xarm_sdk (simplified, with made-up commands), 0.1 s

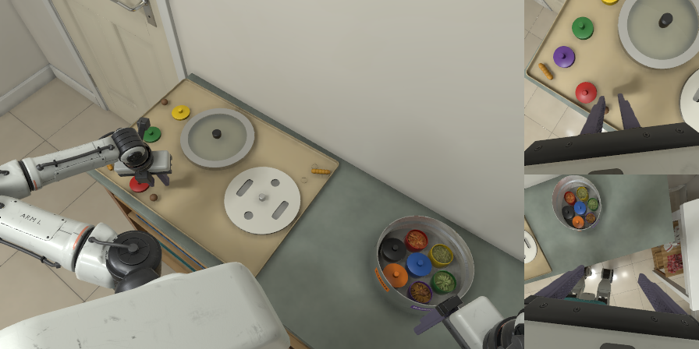R 416 -144 1155, 0 0 -100, 0 -100 0, 128. L 141 576 857, 10 21 -97, 91 -42 0, 30. Base. Camera 155 -80 1808, 22 48 -85, 89 -46 -3
right.set_servo_cartesian([415.6, -144.5, 1155.1, -179.9, 0.0, 0.0])
right.set_gripper_position(850)
left.set_servo_cartesian([140.7, 575.8, 857.0, 179.9, -13.1, 65.4])
left.set_gripper_position(202)
base.move(0.0, 0.0, 0.0)

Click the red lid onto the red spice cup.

right.set_servo_cartesian([415.7, -144.3, 1155.1, -180.0, 0.0, 0.0])
left.set_servo_cartesian([109.9, 609.8, 852.9, 180.0, -13.6, 70.9])
base.move(-0.2, 0.0, 0.0)
